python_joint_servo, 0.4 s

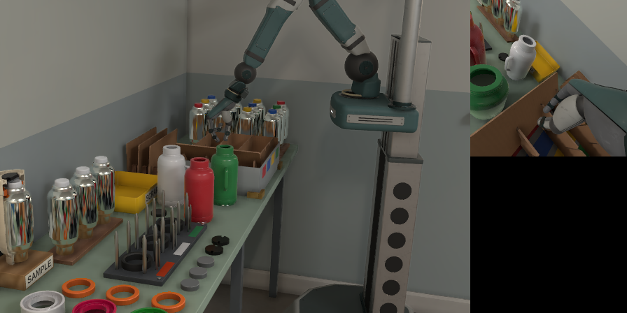R joints -12 32 122 0 10, 526 116 172, -19 7 -98, 98 6 -18, 3, tips 15 33 124, 16 61 125, 6 43 74. Torso joints 718. Base. Camera 312 2149 689, 8 -96 -27, -100 -9 4
arm.servo_j([-0.201, 0.556, 2.125, -0.005, 0.170])
arm.gripper.move(0.003)
arm.move_thumb(0.015, 0.033, 0.124)
arm.move_index(0.016, 0.061, 0.125)
arm.move_middle(0.006, 0.043, 0.074)
torso.move(0.718)
base.move(0.000, 0.000, 0.000)

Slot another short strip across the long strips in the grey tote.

arm.servo_j([-0.154, 0.616, 2.268, -0.370, 0.519])
arm.move_thumb(0.015, 0.034, 0.124)
arm.move_index(0.016, 0.061, 0.126)
arm.move_middle(0.006, 0.043, 0.073)
